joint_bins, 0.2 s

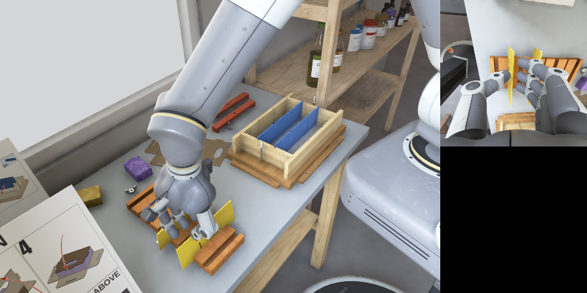R joints -80 29 -22 119 5 34 25, 311 410 110, 10 3 -100, 96 26 10, 12, tips 0 -19 176, 30 16 178, 0 16 178, -30 17 178. Torso joints 805. Camera -114 569 675, 67 -39 -62, -55 -84 -6

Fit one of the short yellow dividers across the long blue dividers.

132 132 131 127 131 126 125 20 128 128 128 128 128 128 128 128 128 128 128 128 128
